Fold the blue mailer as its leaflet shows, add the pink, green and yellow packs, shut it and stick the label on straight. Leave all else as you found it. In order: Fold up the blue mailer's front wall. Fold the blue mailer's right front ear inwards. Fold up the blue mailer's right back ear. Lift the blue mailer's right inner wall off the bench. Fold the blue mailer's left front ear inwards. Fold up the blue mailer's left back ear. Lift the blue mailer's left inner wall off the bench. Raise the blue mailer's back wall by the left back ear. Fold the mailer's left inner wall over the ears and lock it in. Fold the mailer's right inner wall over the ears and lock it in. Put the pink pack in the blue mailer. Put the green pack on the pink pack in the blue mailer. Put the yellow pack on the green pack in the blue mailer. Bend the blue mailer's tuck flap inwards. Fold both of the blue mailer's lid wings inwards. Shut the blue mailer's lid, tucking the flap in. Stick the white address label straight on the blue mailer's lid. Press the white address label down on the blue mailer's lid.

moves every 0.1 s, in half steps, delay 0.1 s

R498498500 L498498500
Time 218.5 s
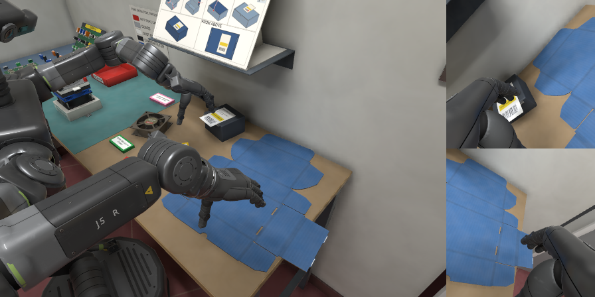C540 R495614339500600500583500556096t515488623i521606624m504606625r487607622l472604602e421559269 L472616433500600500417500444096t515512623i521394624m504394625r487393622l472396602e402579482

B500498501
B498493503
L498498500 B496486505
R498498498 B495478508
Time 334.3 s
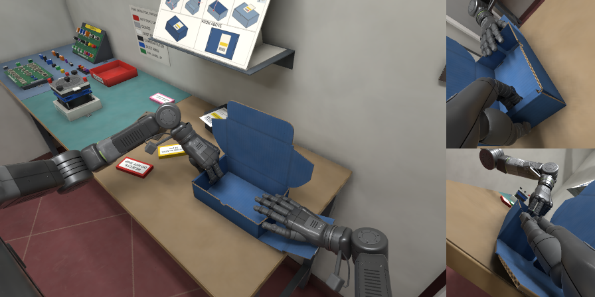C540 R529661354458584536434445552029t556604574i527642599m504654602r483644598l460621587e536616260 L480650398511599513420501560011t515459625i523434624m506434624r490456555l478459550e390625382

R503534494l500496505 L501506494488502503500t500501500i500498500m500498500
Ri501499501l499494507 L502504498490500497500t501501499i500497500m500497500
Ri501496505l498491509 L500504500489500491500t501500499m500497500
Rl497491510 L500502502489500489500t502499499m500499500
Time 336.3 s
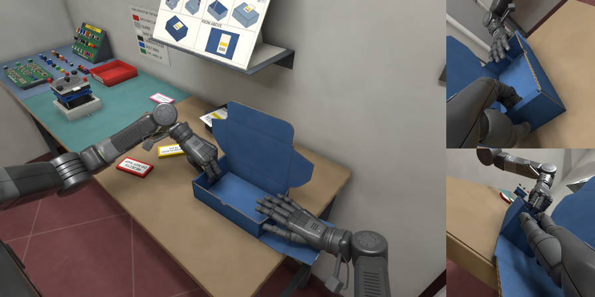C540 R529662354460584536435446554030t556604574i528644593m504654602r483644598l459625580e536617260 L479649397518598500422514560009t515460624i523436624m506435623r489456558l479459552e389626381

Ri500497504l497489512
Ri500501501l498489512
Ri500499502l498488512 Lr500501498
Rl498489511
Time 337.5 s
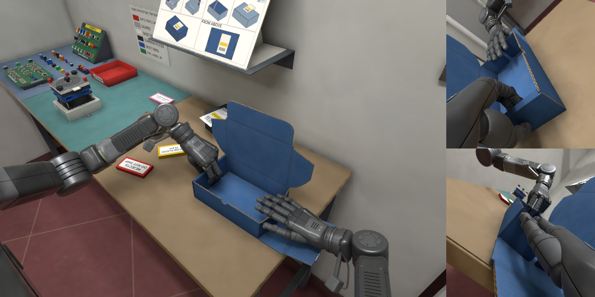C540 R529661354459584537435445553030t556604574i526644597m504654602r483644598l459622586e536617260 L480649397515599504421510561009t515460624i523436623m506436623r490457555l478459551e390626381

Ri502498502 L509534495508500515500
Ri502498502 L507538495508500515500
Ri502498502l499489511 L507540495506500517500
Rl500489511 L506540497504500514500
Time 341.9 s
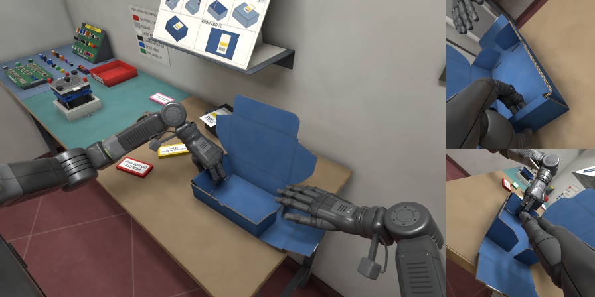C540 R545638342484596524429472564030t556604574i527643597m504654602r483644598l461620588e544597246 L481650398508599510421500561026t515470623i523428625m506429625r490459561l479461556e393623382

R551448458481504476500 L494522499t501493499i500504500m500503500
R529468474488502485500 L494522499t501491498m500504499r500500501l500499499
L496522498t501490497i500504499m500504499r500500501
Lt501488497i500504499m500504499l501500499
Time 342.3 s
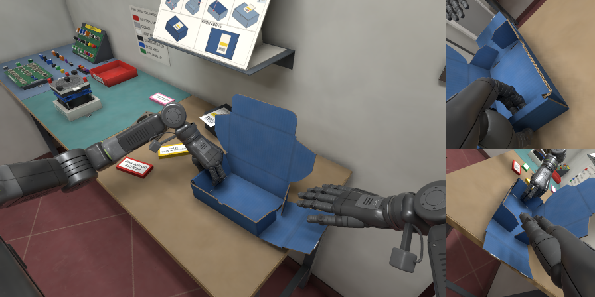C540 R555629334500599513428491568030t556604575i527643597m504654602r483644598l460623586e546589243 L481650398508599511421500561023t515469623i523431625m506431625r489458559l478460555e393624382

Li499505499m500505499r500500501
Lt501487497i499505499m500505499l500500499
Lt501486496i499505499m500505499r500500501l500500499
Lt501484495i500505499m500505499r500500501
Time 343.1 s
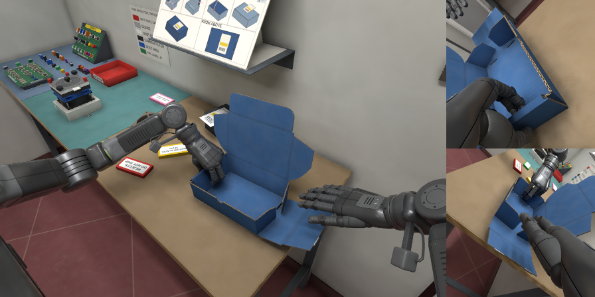C540 R555629334501599513427492568030t556604575i527643597m504654602r483644598l460623586e546589243 L481651398508599511421499561017t515468623i523436624m506436623r489457556l478459553e393624382

hold
hold
hold
Rt505497502i499498503m500499501
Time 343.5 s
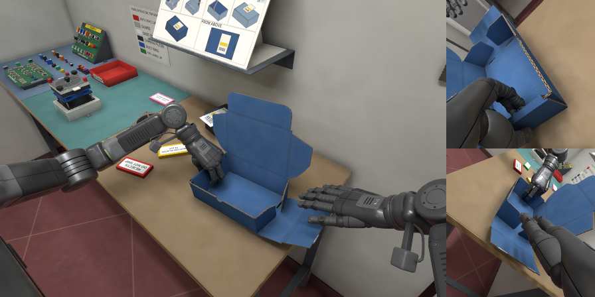C540 R555629333501599513427492568030t556604575i527643597m504654602r483644598l460623586e546589243 L481651398507599511421499561016t515467623i523437624m506437623r489457555l478458551e393624382

Rt520476514i498488512m501491508r500488511l500498501
Rt519446533i498478520m501479516r503443523l504471518
Rt494420544i498469522m502465520r506405498l513431509
Rt449408536i499478514m501465515r507412458l518422479 Lm500504499
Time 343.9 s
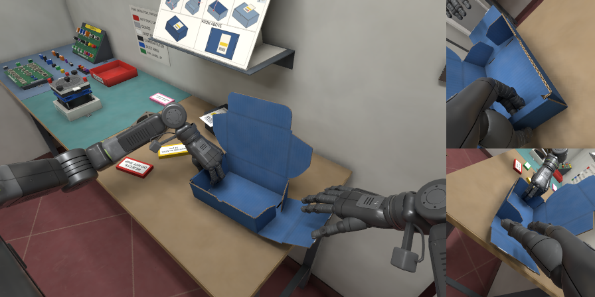C540 R555629333501599513427492568040t573583588i526633608m505645610r483628611l461617591e546589243 L481651398507599511421499561016t515467623i523437624m506437623r489457555l478458551e393624382

Rt442432519i499483509m501475508l513445460
Rt461461503m500486503l508482467
Rt487484497m500494501l504499485
Rt493494498r500500495l501501494 Lt502481493m500503499r501500500
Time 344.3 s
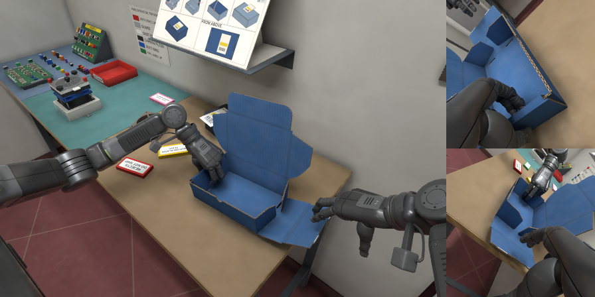C540 R555629333501599513427492568096t521491624i524606624m506608626r490540570l478538564e546589243 L481651398507599511421499561015t515467623i523437624m506437623r489457555l478458551e393624382

Rt494498499 L497512494t501491498i500502500m500502500r500500501
L497508494t500501500i500499500m500499500
L498504496t500501500i500499500
L496502496t500499500i500501500m500501500
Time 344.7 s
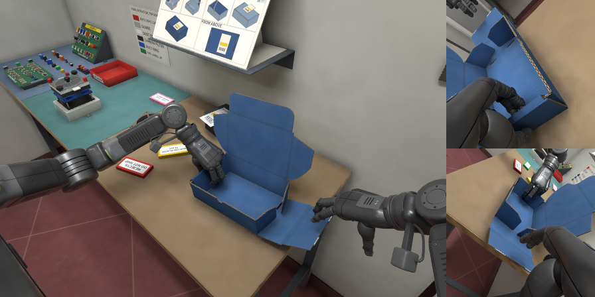C540 R555629333501599513427492568096t515487623i524606624m506606626r490540566l479539560e546589243 L481651398507599510421499561019t515470624i523436624m506436624r489456556l478458551e393624382

L494498499t500498500i500501500m500501500
L494494499t500499500i500499500m500499500
L496490500t501506499i500492500m500492500r500501501l500501501
L498488500t501502499i500496500m500496500r500501502l500500503
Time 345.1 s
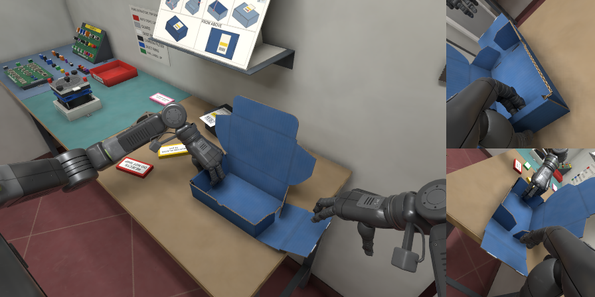C540 R555629333501599513427492568096t515488623i524606624m506606626r490540566l479539560e546589243 L481651397507599510421499561022t514472624i523434625m506435624r489457556l478458551e393624382

L498486500t501507499i500492500m500492500
L498486498t500507500i500491500m500491501r501503504l501500503
L498488498t500507500i500491500m501491501r500501503l502503504
Lt500503501i501493500m501497501r501503504l501502503
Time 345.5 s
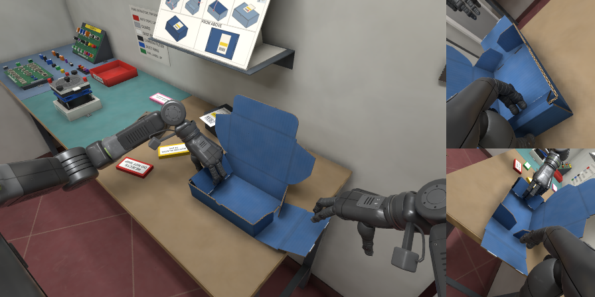C540 R555629333501599513427492568096t515488623i524606624m506606626r490540566l479539560e546589243 L481648397507599510421500561041t515480624i523423625m506424624r490459560l478459555e393623382

Lm500502501r500502503
Li500501500r500501503l500500502
Lt500499500i500505501m500503500r500500502
Li500506501m500503500
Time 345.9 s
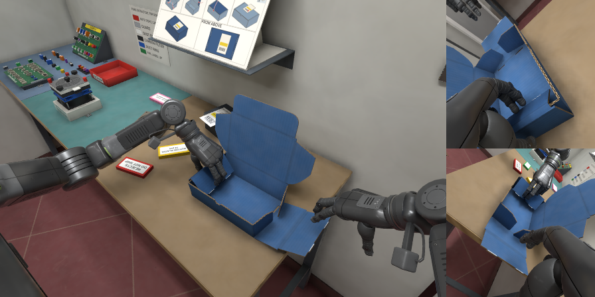C540 R555629333501599513427492568096t515488623i524606624m506606626r490540566l479539560e546589243 L481648397507599510421500561045t515481624i524420625m506423626r490461564l478461558e393623382

Li500505500r500499502l501500501
L496498500i500503500
L494496499
Lm500500499
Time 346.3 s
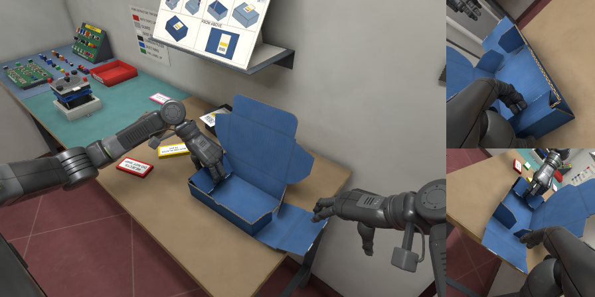C540 R555629333501599513427492568096t515488623i524606624m506606626r490540566l479539560e546589243 L481648397507599510421500561041t515481624i524425625m506425626r490460565l479461559e393623382

hold
Li500502500m500499500
hold
Rt501500500 Lm500500501
Rt521513503i500508497m500504499r500500502 Lm500501500
Rt551543495i501519490m500517496r499502521l500499507 Lt500499500i499502499
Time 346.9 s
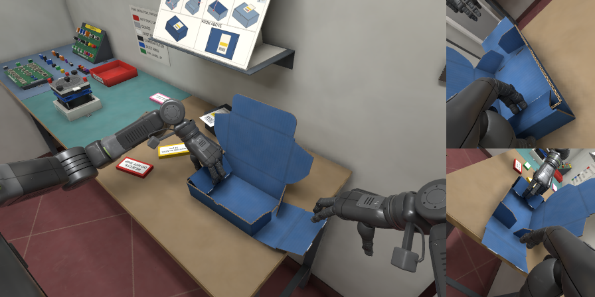C540 R555629334501599513427492568096t516488623i524606624m506606626r490540566l479539560e546589243 L481648397507599510421500561041t515481624i524425626m506425626r490460566l479461559e393623383

Rt559572477i502531479m499531489r496532550l496510531
Rt535589457i502528478m498539480r492584543l487546543
Rt496578456m498525485r493601510l480578522 Lt500498500
Rt481549470m499513490l484570498 Li500501500
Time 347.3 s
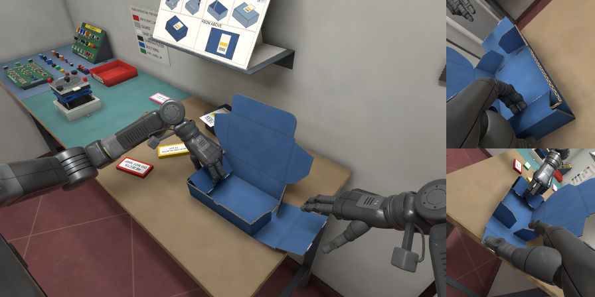C540 R555629333501599513427492568057t580568595i526638603m505643611r484592622l471561601e546589243 L481648397507599510421500561041t515481624i523426625m506425625r490460566l479461559e393623383

Rt481522487i500504496m500506494l492539485
Rt489508496r500509491l500510492
R493502505502500502500i500501498m500504496l500507494 Li501501500
R472516521507498509500i500501498r500502498
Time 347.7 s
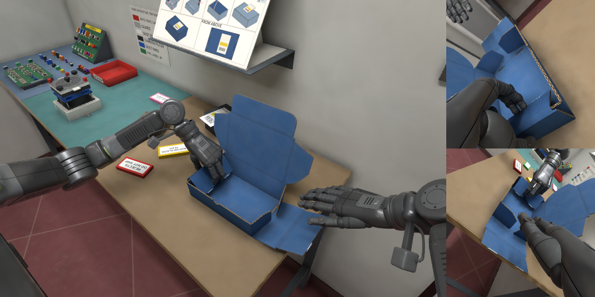C540 R555629334501599513427491568030t558603575i526644597m504652603r482644599l460618590e546589243 L481648397507599510421500561041t515481624i523426625m506425625r490460566l479461559e393623383

R450534540512496517500l500504496
R438546552512496521500i501502497
R434548554515496522500 Lt499498500
R434546554515496522500l500499500e490542533
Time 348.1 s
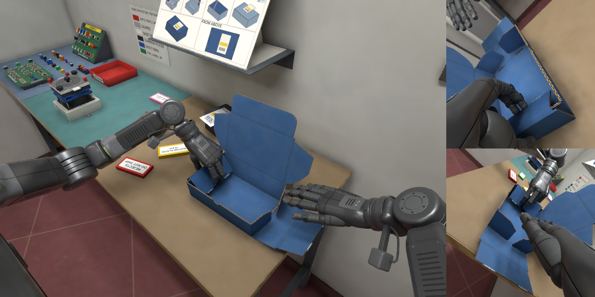C540 R546636341489597520428479566029t556604574i526642599m504653602r482645597l460622587e545594246 L481648397507599510421500561040t515481624i524426625m506425625r490460566l479461559e393623383

R434548552515496522500i500502497e486544536
R438550552515496522500l500499500e482550538 Li499501500
R443554545517496526500l500503496e478558539
R458558535517496526500
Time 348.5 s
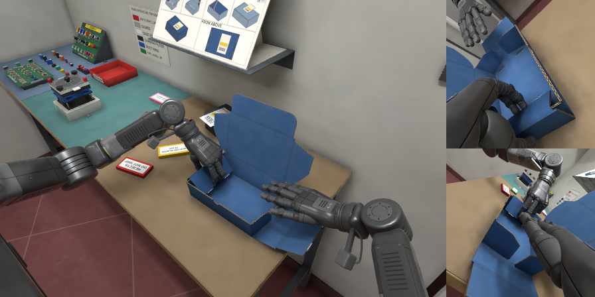C540 R533645352474592528430461561028t556604574i526641600m504653602r482645598l461619590e543603252 L481648397507599510421500561040t515481625i524426625m506425625r490460566l479461559e393623382

R470554522515496526500
R479542509510498517500 Lt500498499
R486526500
R487514493
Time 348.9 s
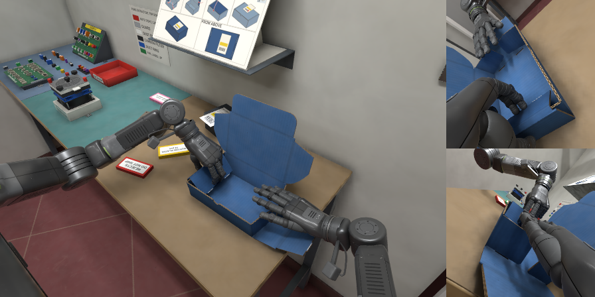C540 R527655356460585535436447555028t556604574i526641600m504653602r482645598l461621588e538613258 L481648397507599509421500561040t515481624i523426625m506425625r490460566l479461559e393623382

R487510489
R487510489 Lt501499500
R489508491
R493508495 Li501501500
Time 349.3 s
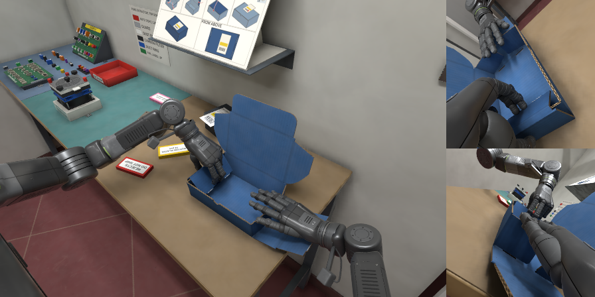C540 R525657354460585535436447555028t556604574i526641600m504653602r482645598l461621588e537615256 L481648397507599509421500561040t515481624i523426625m506425625r490460566l479461559e393623382

R498508498
R502512504
R503516506
R503518506i501502497
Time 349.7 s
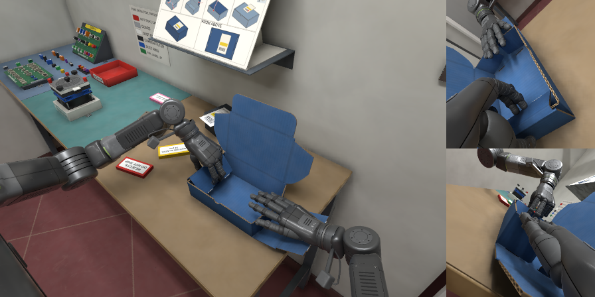C540 R525659355460584536436446555029t556604574i526642599m504653602r482645598l461621588e537616256 L481648397507599510421500561040t515481624i524426625m506425625r490460566l479461559e393623382

R502522504i501502497l498502497
R502524502i502502497 Lt500498501i499501501
R500526500i502502497l496500498
Ri502501497l496500498
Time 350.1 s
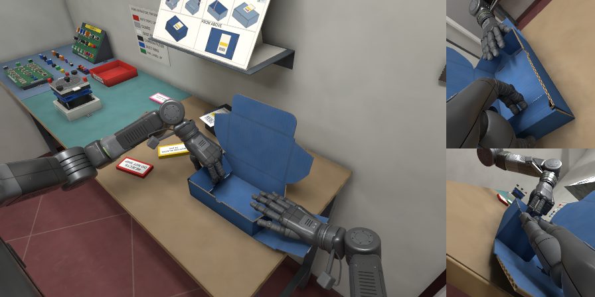C540 R526660356460584537436445554030t556604574i526644596m504653602r482645598l462623585e536617258 L480648397507599510421500561040t515481625i524426626m506425625r490460566l479461559e393623382

R498522498i502500498
Ri503500498l497499499 Li500500499
Ri503500498l497497502 Lt501499499
Ri503501497l497498499 Lt501497499i500502499m500502500
